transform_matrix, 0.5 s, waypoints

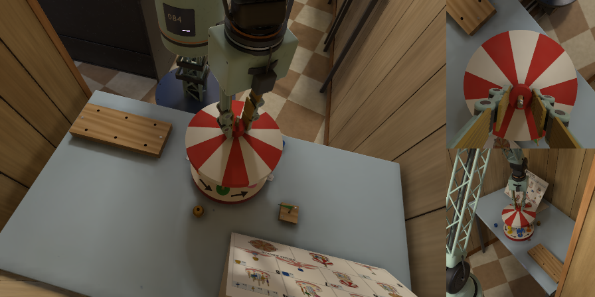R 654 339 245, 0 0 -100, -65 76 0, 38. Camera 994 367 733, -48 -8 -88, -25 97 5
matrix: -0.762 -0.648 -0.004 0.654 -0.648 0.762 -0.002 0.339 0.005 0.001 -1.000 0.245; gripper: 0.038

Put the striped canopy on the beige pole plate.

matrix: -0.756 -0.654 0.002 0.655 -0.654 0.756 0.000 0.339 -0.002 -0.001 -1.000 0.243; gripper: 0.065
